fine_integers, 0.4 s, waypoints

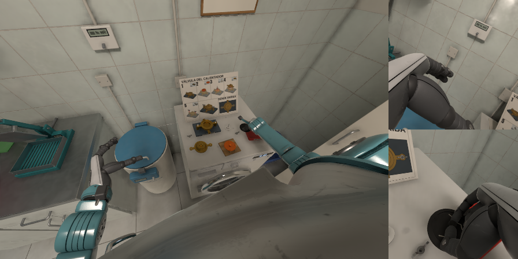R 420 -570 66, 34 8 -94, 27 -96 1, 3, tips 17 34 106, 18 59 108, 7 45 63. L 388 79 335, 54 -77 -33, -84 -54 -12, 96, tips 15 12 123, 21 -106 124, 4 -106 125. Base. Camera 86 -33 725, 56 -27 -78, -44 -90 0
42032,-56983,6620,-30318,-4168,-5455,264,1749,3414,10562,1825,5859,10782,675,4497,6265,38809,7926,33451,19154,-11544,14555,9600,1514,1195,12311,2123,-10562,12426,406,-10616,12531,0,0,0

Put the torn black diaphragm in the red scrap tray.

36752,-63963,5086,-30749,-2311,-5498,0,1821,3757,10370,1925,5318,10530,676,4500,6255,38805,7917,33418,19164,-11536,14551,9600,1514,1192,12312,2123,-10561,12426,406,-10614,12531,-25,-7,-1
